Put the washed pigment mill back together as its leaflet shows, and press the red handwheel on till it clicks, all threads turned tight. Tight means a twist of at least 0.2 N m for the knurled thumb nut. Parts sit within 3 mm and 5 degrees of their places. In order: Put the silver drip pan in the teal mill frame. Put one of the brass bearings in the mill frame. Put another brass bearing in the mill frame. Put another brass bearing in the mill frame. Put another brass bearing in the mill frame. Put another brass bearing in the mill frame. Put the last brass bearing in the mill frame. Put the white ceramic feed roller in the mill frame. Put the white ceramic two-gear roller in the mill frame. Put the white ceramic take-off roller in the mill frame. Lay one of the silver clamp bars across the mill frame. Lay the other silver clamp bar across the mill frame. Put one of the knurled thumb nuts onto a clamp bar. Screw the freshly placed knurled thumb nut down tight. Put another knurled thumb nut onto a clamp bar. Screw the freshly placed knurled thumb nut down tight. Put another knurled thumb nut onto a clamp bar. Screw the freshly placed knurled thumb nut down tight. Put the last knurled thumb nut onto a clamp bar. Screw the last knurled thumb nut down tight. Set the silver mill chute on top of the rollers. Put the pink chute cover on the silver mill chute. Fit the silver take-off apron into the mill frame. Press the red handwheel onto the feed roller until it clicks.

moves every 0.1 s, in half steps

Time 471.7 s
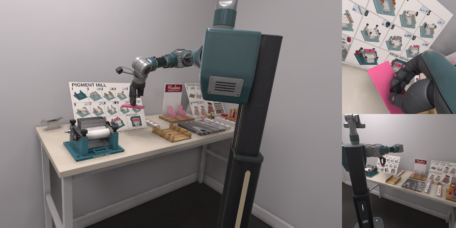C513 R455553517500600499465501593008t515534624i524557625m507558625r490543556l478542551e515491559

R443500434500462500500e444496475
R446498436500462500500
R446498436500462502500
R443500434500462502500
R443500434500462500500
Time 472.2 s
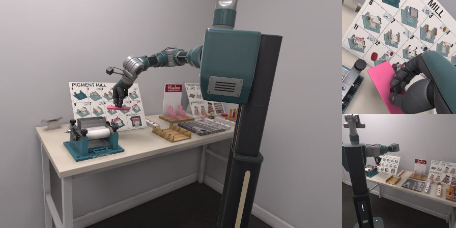C513 R440553501500600500435500576008t515534624i524557625m507558625r490543556l478542551e501490551

R444500436500460500500
R444498436498462500500e462496472
R444498436498462502500e462490470
R446498436500462502500
R448502438500464502500
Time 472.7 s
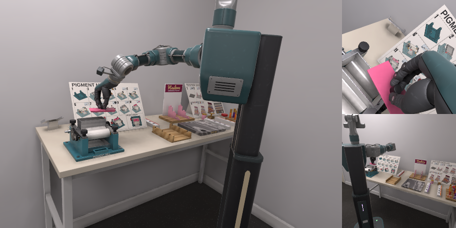C513 R425553485500600500413500549008t515534624i524557625m507558625r490543556l478542551e490489543

R453506447500468500500
R463512458500474500500
R476514471498484502500
R490514481498490502500
R497510492
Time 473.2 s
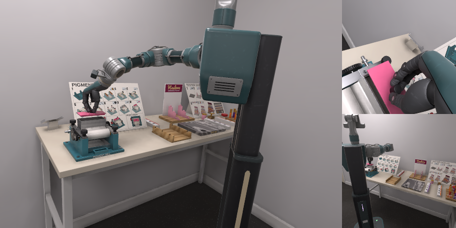C513 R417556477500600500406500534008t515534624i524557625m507558625r490543556l478542551e484491538

hold
R502500498
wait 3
R504504498502498502500
R504510498
R504512498
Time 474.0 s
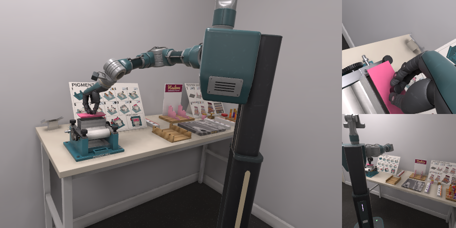C513 R417557477499600501406499533008t515534624i524557625m507558625r490543556l478542551e484492538

R504510498
R504510498
R502510498
R502508498
R502506498
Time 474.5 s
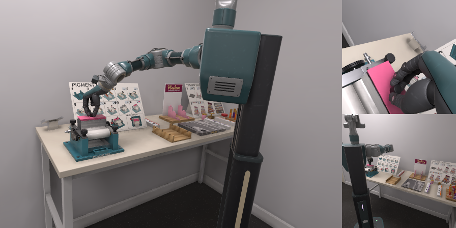C513 R418560477499600501406499533008t515534624i524557625m507558625r490543556l478542551e484494538

R502506498
R502506498
hold
hold
hold
Rt500510497i499495498m499495498
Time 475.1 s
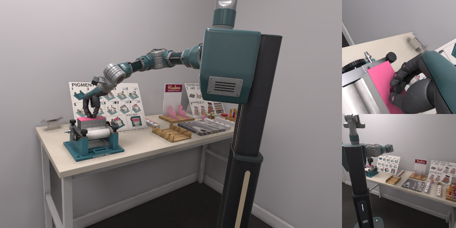C513 R418562477499600501406499533008t515534624i524557625m507558625r490543556l478542551e484495537

Rt500501500i500499500m500499500
Rt500499500i500501500m500501500
Rt500499500i500502500m501502500
R502500498t500498500i500502500m500502500
Rt500498500i500503500m500503500
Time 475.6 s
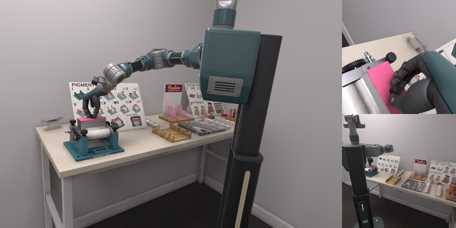C513 R418562477499600501406499533013t515532625i524560626m507560626r490543556l478542551e484495537

Rt500492499i500508499m500510499r500498504l500500502
Rt500491499i500508499m500508499l500499503
Ri500506500r500498507l501497504
Rt500498500l501498505
Rt500501500l500500503
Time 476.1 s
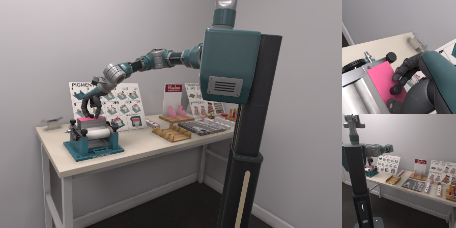C513 R418562477499600501406499533030t515523624i524568625m507568625r490541562l479539555e484495537

Rr500500502l500500503
Rr500500502
Rr500500502l500500502
Rl500500501
R502496498
R502490498
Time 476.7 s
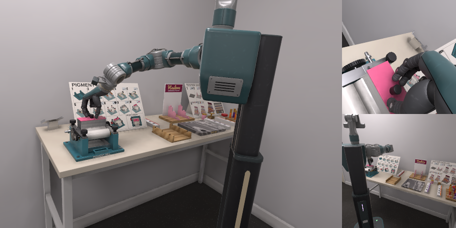C513 R418561477499600501406499533029t515525624i524569625m507568625r490541566l478539559e484495537

R502482498e500484502
R502470498
R502462498
R502458498
R502460498t500496500i500504500m500505500
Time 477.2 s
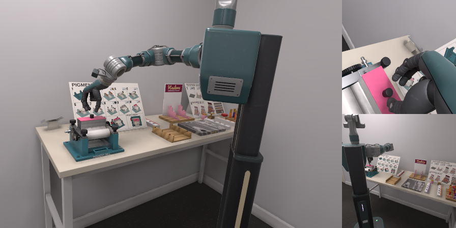C513 R418554477499600501406499533029t515525624i524568625m507568625r490541566l478539559e484490538

R502466498t500490500i500510500m500510500
R502476498t500485500i500515500m500515500
R502488498t500483500i500517500m500517500
Rt500482500i500518500m500518500
Rt500482500i500517500m500518500
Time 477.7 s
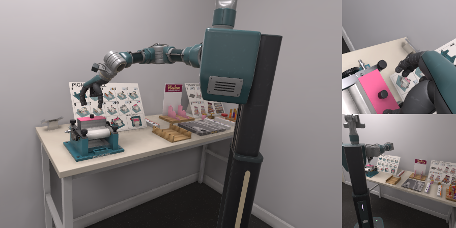C513 R418549477499600501406499533069t515505624i524589626m507589625r490541566l478539559e485488538

Rt500482499i500516499m500517500
hold
Ri499505499 B502502501
B507506503
B514511506
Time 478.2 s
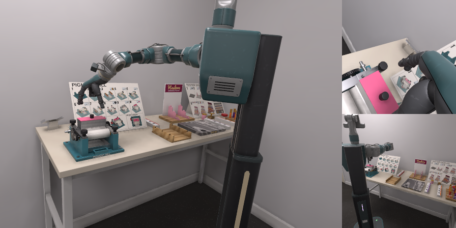C513 R416549476499600500405499532096t515488623i523606624m507606625r490541566l478539559e483488537

B521516509
B527522512
B533527515
B538531517
B543534519
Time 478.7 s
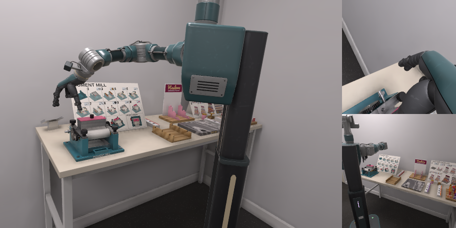C513 R399549459499600500404499528096t515488623i523606624m507606625r490541566l478539559e463488524

B547537521
B549539523
B551541524
B553542524
B554543524
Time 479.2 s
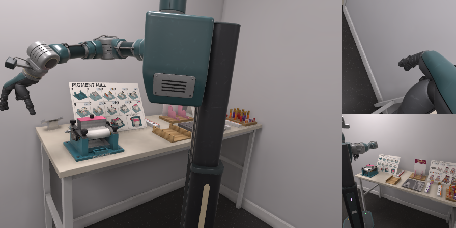C513 R367549425499600500402499520096t515488623i523606624m507606625r490541566l478539559e429488498

B553543524
B552543524
B550541523
B548538522
B544535520
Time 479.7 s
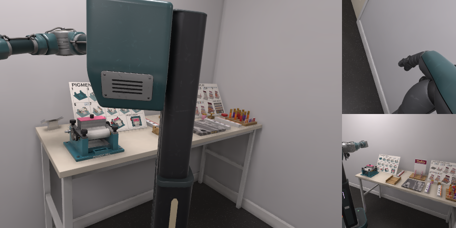C513 R341549390499600501401499511096t515488623i523606624m507606625r490541566l478539559e396488468

B540532518
B535528515
B530523513
B524518511
B517513508
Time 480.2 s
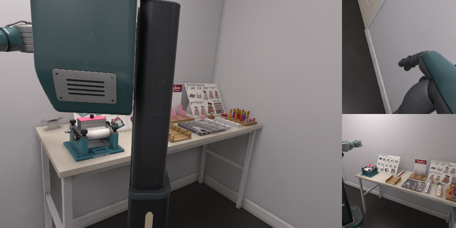C513 R327549370499600500400499507096t515488623i523606624m507606625r490541566l478539559e375488448

B510508505
hold
hold
hold
hold
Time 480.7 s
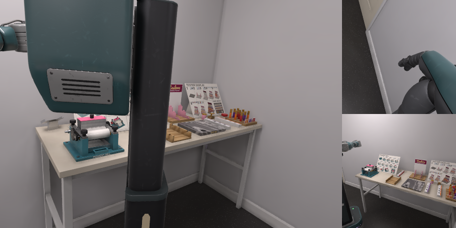C513 R325549367499600500400499506096t515488623i523606624m507606625r490541566l478539559e373488444

hold
hold
hold
hold
R504498501
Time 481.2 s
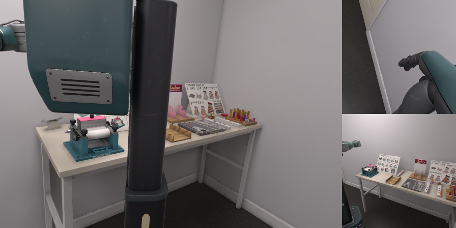C513 R325549367499600500400499506096t515488623i523606624m507606625r490541566l478539559e372488444

R504498516500506500500
R506498533500514500500
R511500557500522500500
R513500575498530500500
R515498589498536500500e535498552
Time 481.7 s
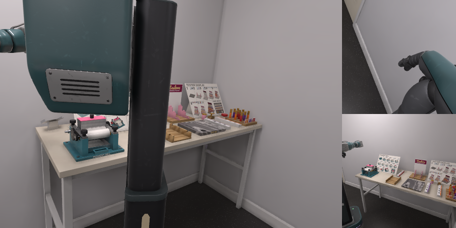C513 R326549378499600500402499520096t515488623i523606624m507606625r490541566l478539559e376489451

R516498597500538500500e539496554
R516498599500538500500e543498553
R516500599500538500500e545502551
R516498599500538502500e547498551
R518498598500538502500
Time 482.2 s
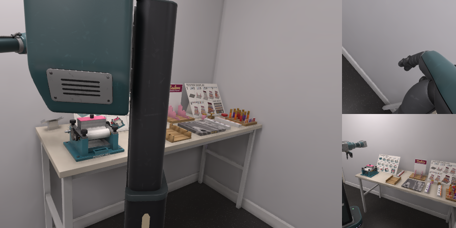C513 R330549406498600499416499555096t515488623i523606624m507606625r490541566l478539559e388488465

R516498599500540500500
R516498599500540500500
R516498599500538500500
R516498599500538502500
R516498599500538502500
